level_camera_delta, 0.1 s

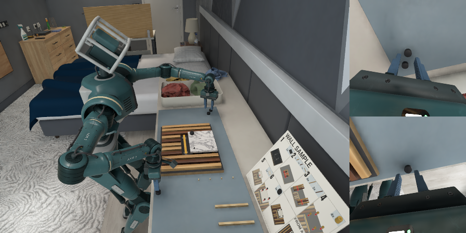R -119 788 703, 0 100 0, 3 0 -100, 35. L 196 788 1370, 0 100 0, -88 0 47, 36. Base. Camera 858, -3 53 85, 100 5 0

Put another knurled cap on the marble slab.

L500505500500500500500 B500500500
